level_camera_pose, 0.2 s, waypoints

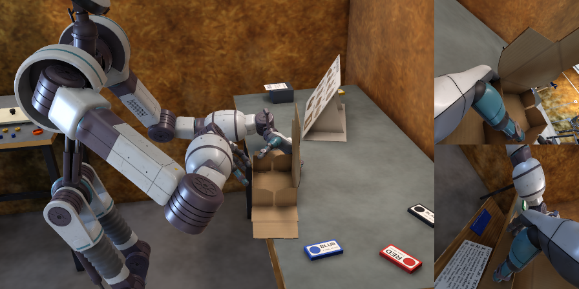R 40 887 1430, 56 83 -10, 6 8 100, 108, tips 21 -7 153, 30 122 155, 6 122 154. L 175 887 1489, -36 21 -91, -92 -23 32, 119, tips 28 15 151, 30 -130 153, 6 -130 154. Base. Camera 946, -3 47 88, 100 7 0
R510722608556583490506508600108t500500500i500500500m500500500 L544722622464521409408477532119t500500500i500500500m500500500 B500500500

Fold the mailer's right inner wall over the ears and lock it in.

R510722608556582490506508600108t500501500i500499500 L543723622464521409408479532109t485495499m499502500
